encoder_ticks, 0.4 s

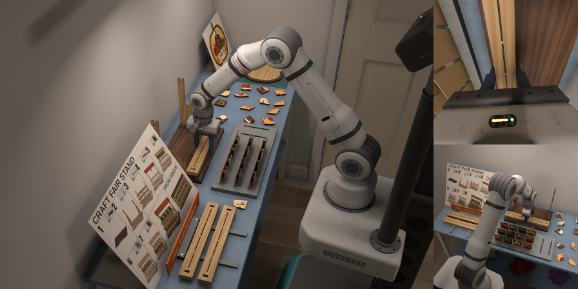R joints 6 37 102 -1 40 -102, 597 -56 823, 0 -1 -100, 99 13 -1, 41. Torso joints 440. Camera 1 1181 2010, 31 -69 -65, -92 -40 -1
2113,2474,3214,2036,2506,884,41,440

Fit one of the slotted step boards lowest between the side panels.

2113,2475,3212,2035,2508,884,58,440
